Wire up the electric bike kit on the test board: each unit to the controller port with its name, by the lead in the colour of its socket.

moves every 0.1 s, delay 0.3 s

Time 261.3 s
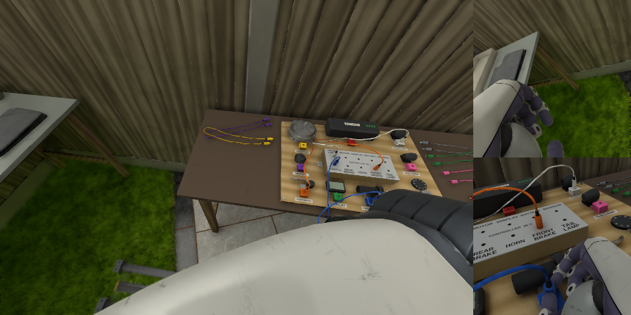C555 R629658314460573555576494565001t519535607i518557609m507545563r490543555l478542550e586608205 L361585267500600500537500407010t517471607i518435608m506457574r490460566l479460559e380585180 E478555

hold
hold
R500503502t501522485i505477482
R501501502499500500500t500508496i502491495
R500500502t500499500i500501500
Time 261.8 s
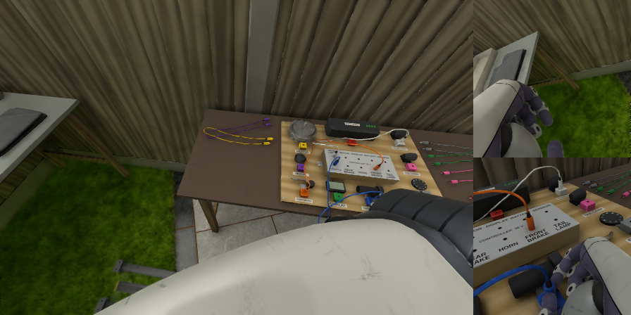C555 R629658313465573559582494557001t519535607i518557609m507545563r490543555l478542550e582609204 L361585267500600500537500407010t517471607i518435608m506457574r490460566l479460559e380585180 E478555

R500499502t500497500i499503500
R500498502t500495501i499506500
R500497501t499495500i499506499m500499505r500498504l501498502
Rt499498499i500503499m500498507r500499503l501498505
Rt499501499m500499507r500498506
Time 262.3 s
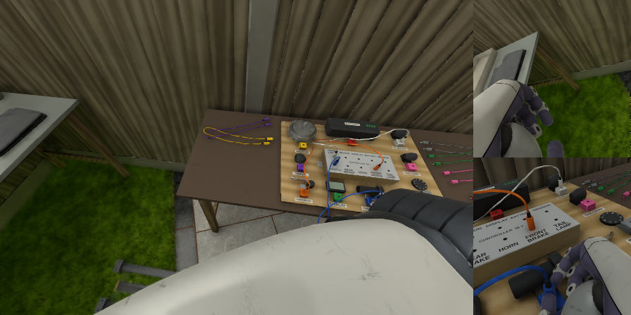C555 R628658313465573558582494557004t519533607i518558609m507545563r490543555l478542550e581609203 L361584267500600500537500407010t517471607i518435608m506457574r490460566l479460559e379585179 E478555

R500500500t500502500m500500506r500499503l500499506
Rt500502500r500497504
Rm500501503r500498503l500500504
Rt499505500i500495500r500500504
R499499501
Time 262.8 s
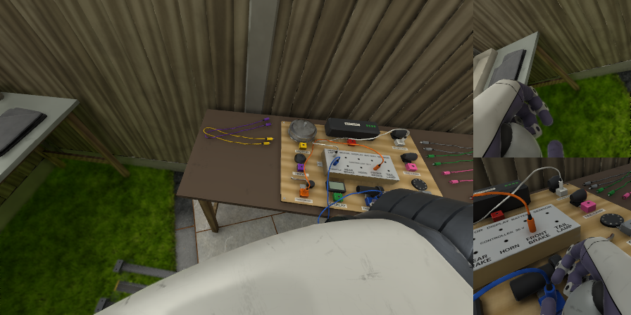C555 R628657314465573558582494557008t518530607i518563608m507543571r490541561l479539556e581609203 L361584267500600500537500407010t517471607i518435608m506457574r490460566l479460559e379585179 E478555

Rt500502500i501495500
Rt501497500i501495500
Rt501504497i501495497l501500499
Rt502517490i503486490m500500497r500500498l501500498
Rt504527482i505479483r500500497l501500497
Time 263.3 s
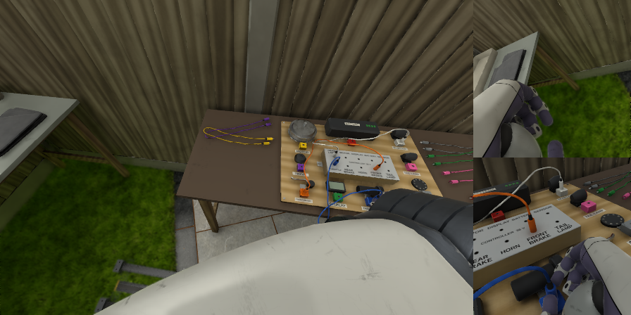C555 R628657314465573558582494557003t517533607i518559608m507544574r490540566l478539560e581609204 L361584267500600500537500407010t517471607i518435608m506457574r490460566l479460559e379585179 E478555

Rt504529479i506477480m500500497r500500497
Rt504530477i506475479m500500497r500500497l500500497
Rt504530477m500500497r500500497
Rm500500497r500500497l500500498
R501501501500499500500m500500497r500500497l501501498
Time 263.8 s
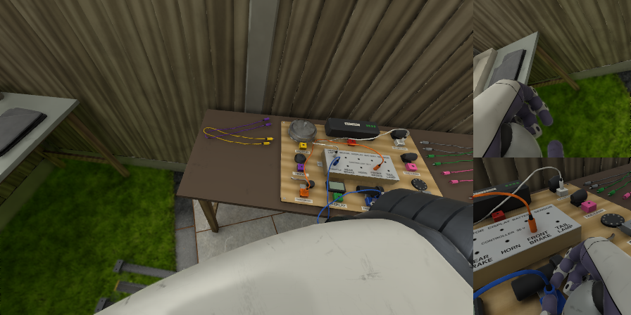C555 R628657314465573558582494557002t518533607i519557607m507544571r490540563l479540557e581610204 L361584267500600500537500407010t517471607i518435608m506457574r490460566l479460559e379585179 E478555

R501500501501492499500
R502501501501485498500i506474478m500500497r500501498l500501498
R502501501501480498500
R502501501501481499500t504529476m500500497r499501498l500501498
R501503501502491499500
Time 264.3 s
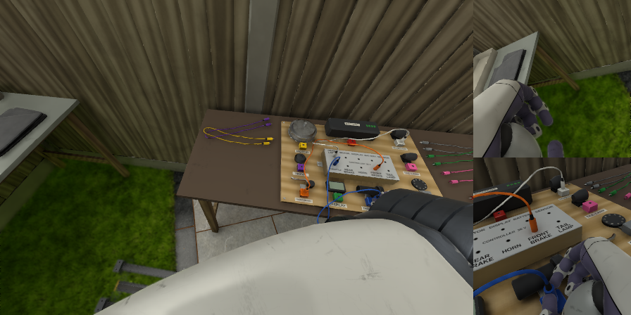C555 R628657314463573557580494560001t518534607i519557608m507544566r490540559l479540553e583608203 L361585267500600500537500407010t517471607i518435608m506457574r490460566l479460559e379585179 E478555

R500505500502503498500
R500507499501511498500m500501499r500502499l500500499
R500509499500514499500
R500509500500515500500
R500507500500514500500e486503495
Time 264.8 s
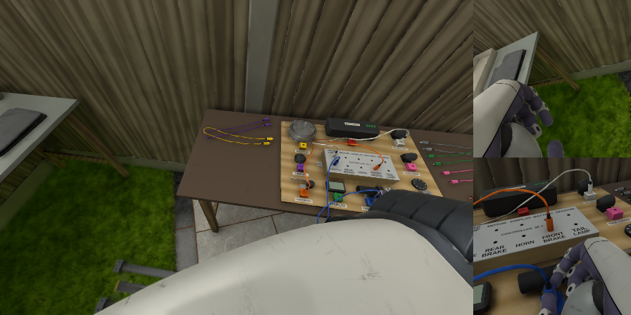C555 R628657314455573551567490574001t519534607i519557608m507544563r490541556l479542551e590606205 L361584267500600500537500407010t517471607i518435608m506457574r490460566l479460559e379585179 E478555

R500506500500509500500
hold
hold
hold
hold
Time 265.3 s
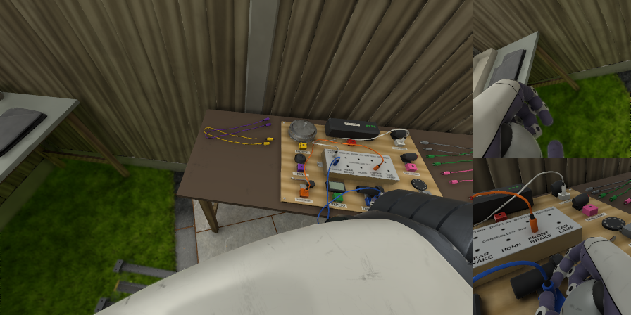C555 R628658314467573560581489558001t522535607i519557608m507545562r490543556l478542551e584607202 L361585267500600500537500407010t517471607i518435608m506457574r490460566l479460559e380585179 E478555

hold
R501505498501500499500
R501504497502500497500
R501504497t498528477
hold
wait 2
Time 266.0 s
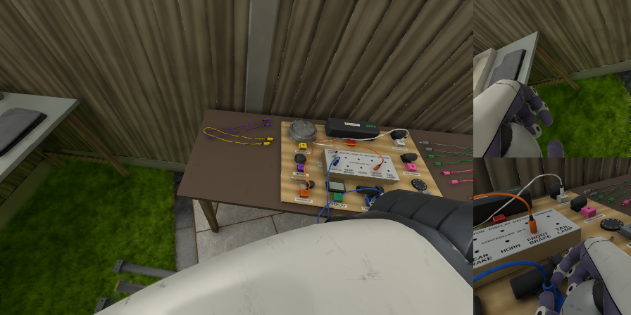C555 R628658314469572562581486557001t523535607i519557608m507545562r490543556l478542551e583607202 L361585267500600500537500407010t517471607i518435608m506457574r490460566l479460559e380585179 E478555

R502504496500500498500
R503504495501500497500
hold
hold
hold
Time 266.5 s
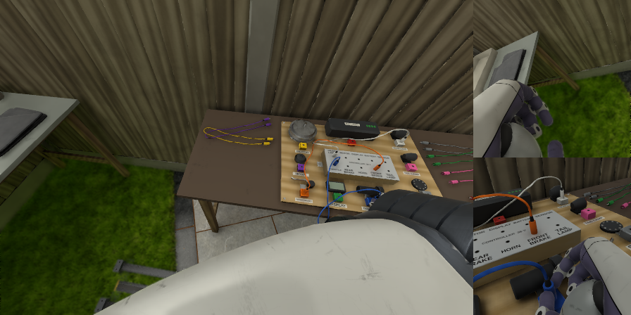C555 R628658313470572562581485557001t522535607i519557608m507545562r490543556l478542551e583607201 L361585267500600500537500407010t517471607i518435608m506457574r490460566l479460559e380585179 E478555

hold
hold
hold
R502504498500493499500t497528477i506473477
R503504499500485499500
R504504499500480499500
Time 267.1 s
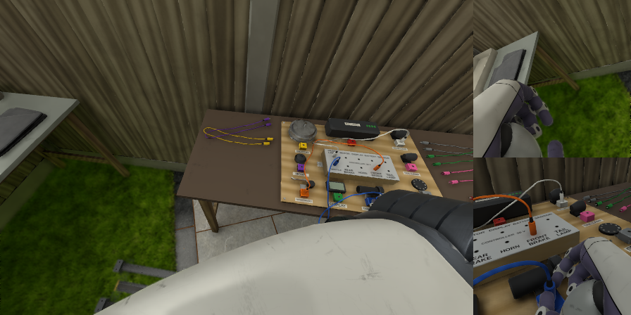C555 R628658313471572563580482557001t522535607i519557608m507545562r490543556l478542551e583606201 L361585267500600500537500407010t517471607i518435608m506457574r490460566l479460559e380585179 E478555

R504505499500481500500
R503506499500492500500
R502509498500504499500
R502511497500511499500
R501512497499514500500
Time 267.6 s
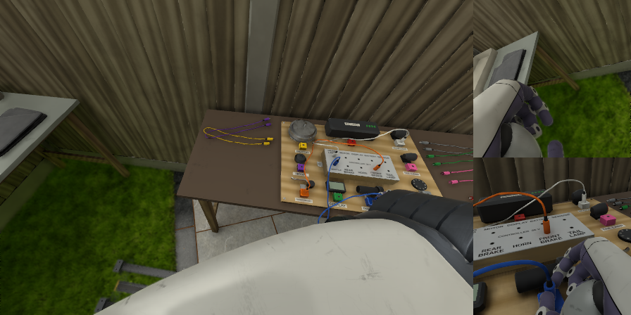C555 R628658313459572556566481573001t522535607i519557608m507545562r490543556l478542551e588607204 L361585267500600500537500407010t517471607i518435608m506457574r490460566l479460559e380585179 E478555

R501513497499515500500t500528478i506473478
R501513497499514500500e502489490
R502510497499509500500e504491494
Re503495498
hold
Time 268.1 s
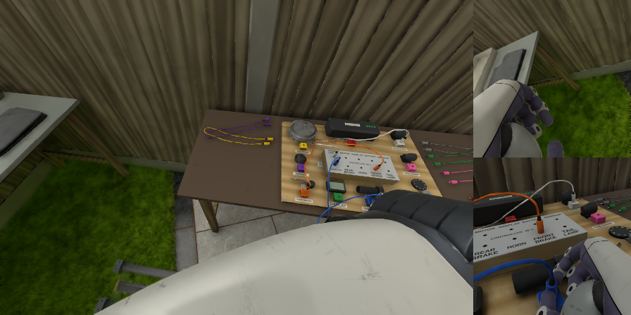C555 R629659313468572562575480563001t522536606i519558608m507545562r490543556l478542551e586606202 L362585267500600500537500407010t517471607i518435608m506457574r490460566l479460559e380585179 E478555

hold
hold
hold
hold
hold
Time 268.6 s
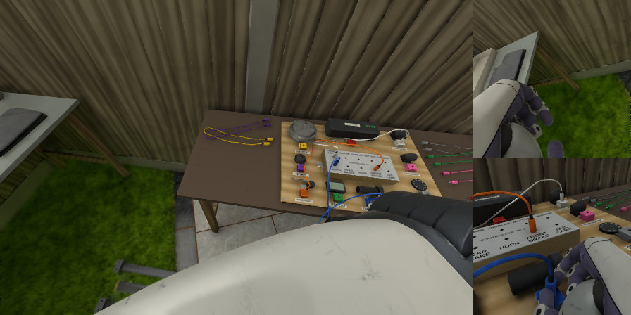C555 R629660313473572564580480557000t524536606i518558608m507545562r490543556l478542551e587603200 L361585267500600500537500407010t517471607i518435608m506457574r490460566l479460559e380585179 E478555

hold
hold
R502502498t499525483i506474480
R502499498t498512493i503487493
R502498499t500499500i500500499
R502497500t499498499i499503500
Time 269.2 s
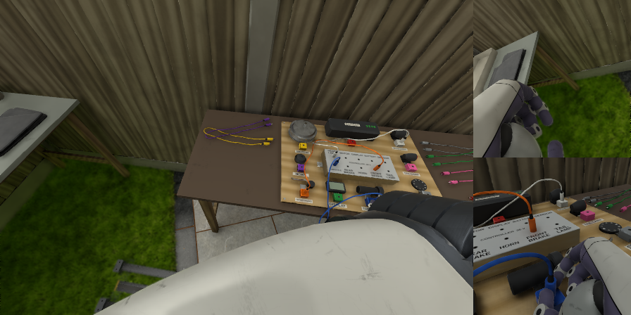C555 R629661313473572564580480557000t524536606i518558608m507545562r490543556l478542551e587603200 L361585267500600500537500407010t517471607i518435608m506457574r490460566l479460559e380585179 E478555

R501494500t500496499i498505500
R500492501i499504500
R500494501
Rt497499500m500499505r500500503l500499503
Rt495499500m500498507r500499504
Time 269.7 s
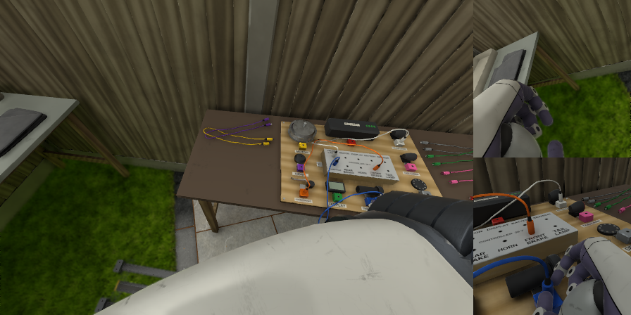C555 R629659313473572564580481557006t524533606i519562609m507545562r490543556l478542551e587602200 L361585267500600500537500407010t517471607i518435608m506457574r490460566l479460559e379585179 E478555

Rt495500500m500499508r500498507l501498506
Rm500500506r500499504l501499503
R500501501t497505500i500494499m499500505r500499506l501499505
R500501502t498505500
R500501503i501495500m500500502
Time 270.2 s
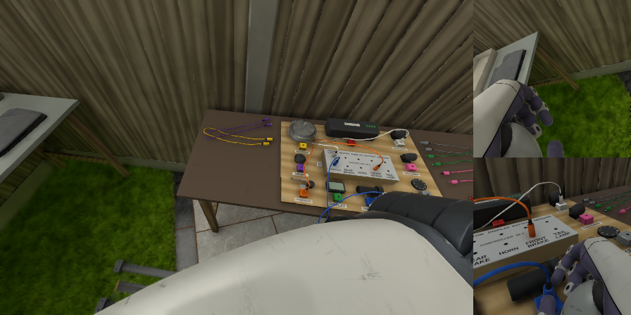C555 R629658313472572564580481557007t519531606i518563608m507543570r490541562l479540556e588602199 L361585267500600500537500407010t517471607i518435608m506457574r490460566l479460559e379585179 E478555

Rt500498500i500499500
Rt501509495i502490494m500500499r500500499l500500499
Rt503521487i504481486m500500497r500500497l500500498
Rt504529480i506476480m500500497l501500497
Rm500500497r500500497
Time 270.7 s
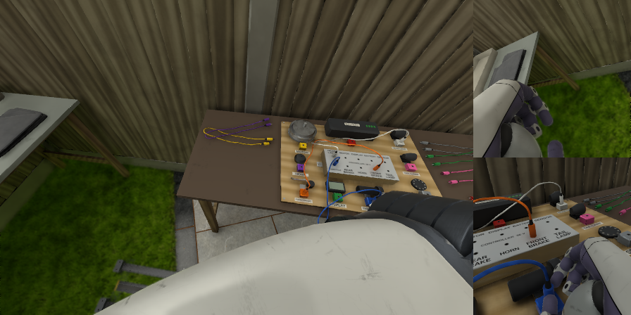C555 R629658313472572564580481557003t517533606i518558608m506543574r490540566l479539559e588602200 L361585267500600500537500407010t517471607i518435608m506457574r490460566l479460559e379585179 E478555

Rt505529478i506475479m500500497r500500497l501501497
Rm500500497r500500497
Rm500500497r500500497l500500498
R502501502501501499500m500500497r500500497l500500498
R501503502502503498500
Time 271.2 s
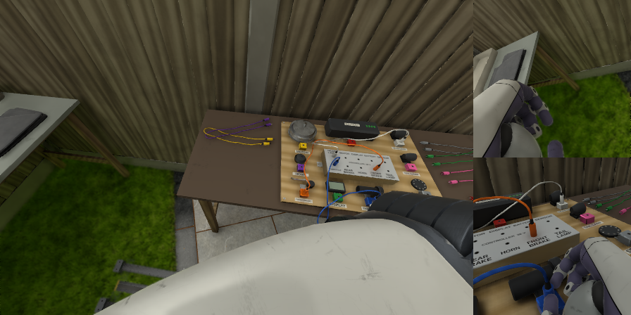C555 R629658313472572563580481557001t517534607i519557608m506543569r490540561l479540555e588602200 L361585267500600500537500407010t517471607i518435608m506457574r490460566l479460559e380585179 E478555

R500504502503505497500m500500497r500501498l500501498
R500505502502506497500
R500506502501507498500e469524507
R499506502500505499500t504525482i507473476m500501499r499501499l500501499e477518507
Re488510505
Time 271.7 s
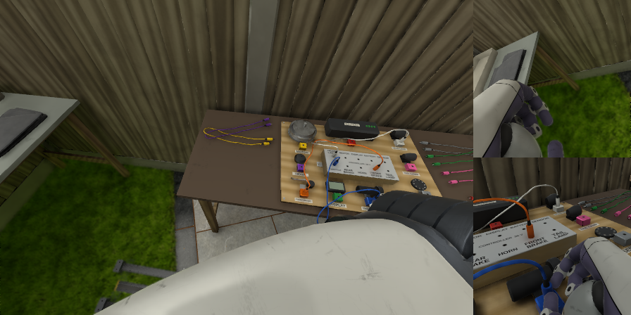C555 R629658313477571566582478553000t518536605i518558609m506543565r490541558l479540552e584604200 L361585267500600500537500407010t517471607i518435608m506457574r490460566l479460559e380585180 E478555

Rt504523485i507472475m500501499
Rt504522487m500501499r500501499
Rt504519490i506474478
Rt502508502i506477481r500501499
Ri505479483
